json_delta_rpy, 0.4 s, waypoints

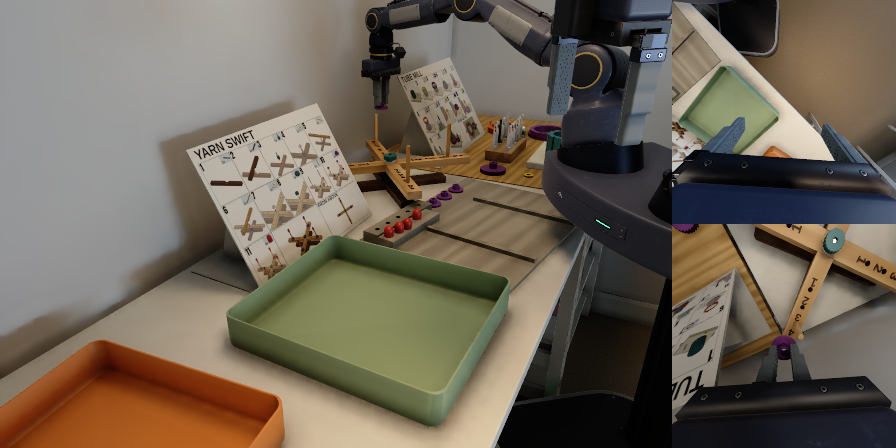R 379 -732 201, 0 1 -100, 89 46 0, 17. L 419 323 405, 0 0 -100, 0 100 0, 110. Base. Camera 749 803 540, -13 -90 -42, -99 16 -3

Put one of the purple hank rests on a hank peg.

{"right": {"position": {"x": 20.5, "y": 21.5, "z": -5.2}, "rotation": {"roll": -0.2, "pitch": -0.3, "yaw": 0.5}, "grip": 0.00}, "left": {"position": {"x": 0.1, "y": 0.2, "z": -0.1}}, "base": {"forward": -0.2, "left": -0.2, "turn_left": 0.0}}
